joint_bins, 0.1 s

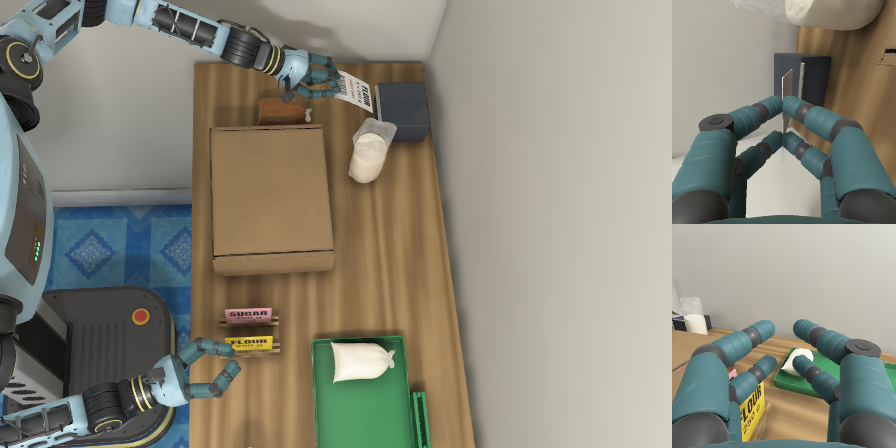R joints -46 21 -2 131 4 12 98, 409 -198 210, 95 29 9, 29 -96 3, 14, tips 18 -15 131, 19 16 131, -19 16 131, -19 -15 131. L joints 36 66 -52 90 34 -21 45, 643 391 172, 87 -7 -48, -49 -2 -87, 0, tips 19 4 129, 19 -7 130, -19 -7 131, -19 5 130. Torso joints 763. Base. Camera 459 -496 1465, 12 40 -91, 99 -9 9

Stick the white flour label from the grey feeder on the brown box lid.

128 128 128 127 128 128 128 33 128 128 128 128 128 128 128 128 128 128 128 128 112 140 135 149 107 118 156 1 128 128 128 128 128 128 128 128 128 128 128 128 128 128 128 128
